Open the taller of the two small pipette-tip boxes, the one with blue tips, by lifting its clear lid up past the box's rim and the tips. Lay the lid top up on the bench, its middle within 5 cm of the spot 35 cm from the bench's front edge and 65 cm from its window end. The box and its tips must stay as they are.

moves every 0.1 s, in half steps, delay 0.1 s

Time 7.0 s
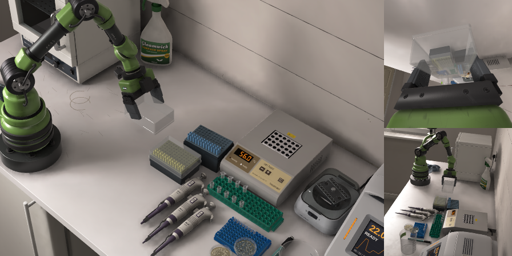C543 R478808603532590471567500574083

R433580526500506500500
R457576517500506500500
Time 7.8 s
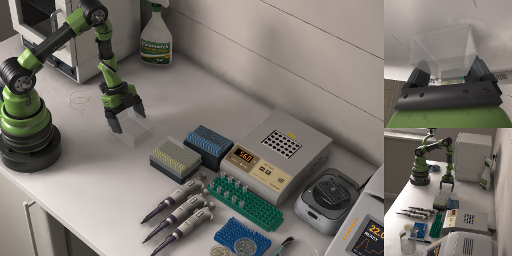C543 R468826607531590470570500572084

hold
hold
R500500500
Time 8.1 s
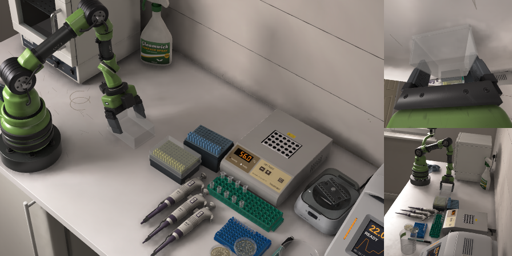C543 R468826607531590470570500572083

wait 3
R500500500500500500511
hold
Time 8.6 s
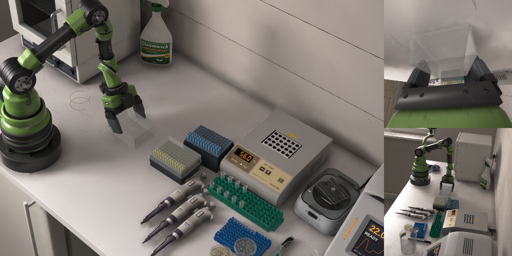C543 R468826607531590470570500572094

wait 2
R500496500
R498484501
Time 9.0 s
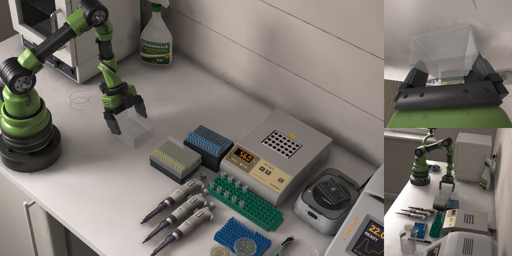C543 R468826607531590470570500572094

R499468502
R497442505
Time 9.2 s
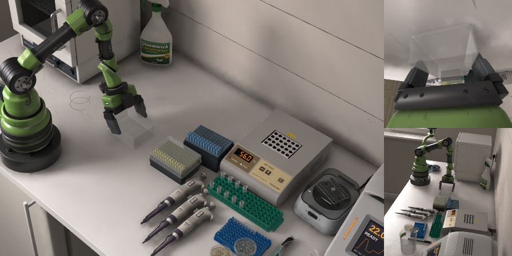C543 R468824607531590470570500571094

R495424506
R493416506
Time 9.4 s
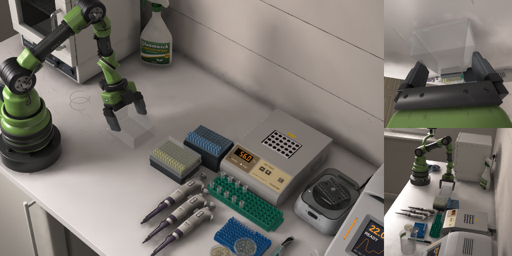C543 R468819608531590470570500572094

R493422504
R495436504
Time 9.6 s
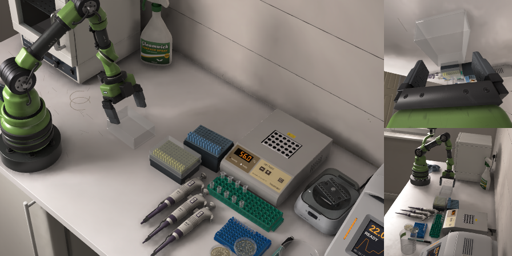C543 R467812608531590470570500572094

R497454503
R499474502
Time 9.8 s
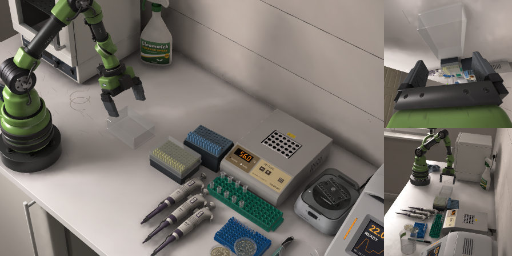C543 R467807608531590470570500572094

hold
hold
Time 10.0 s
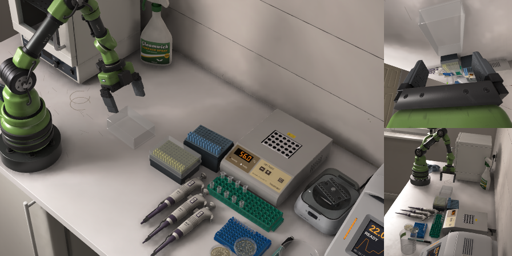C543 R467805609531590470570500572094

hold
hold
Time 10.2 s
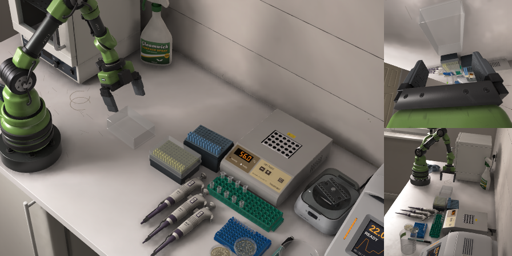C543 R467805609531590470570500572094

hold
hold
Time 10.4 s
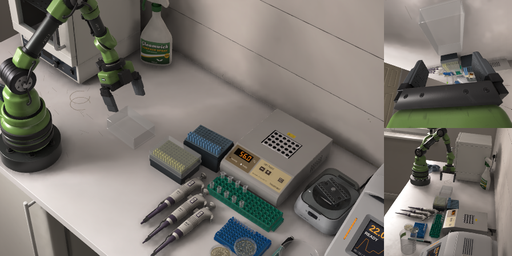C543 R467805609531590470570500572094

hold
hold
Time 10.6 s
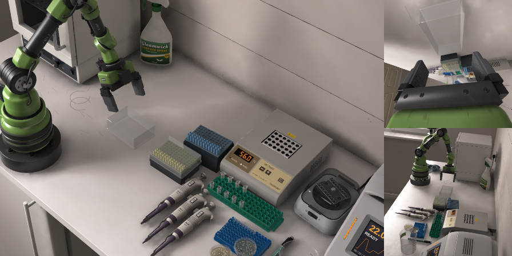C543 R467805609531590470570500572094

hold
hold
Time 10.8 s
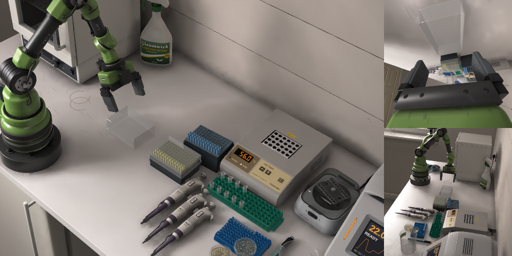C543 R467805609531590470570500572094

done
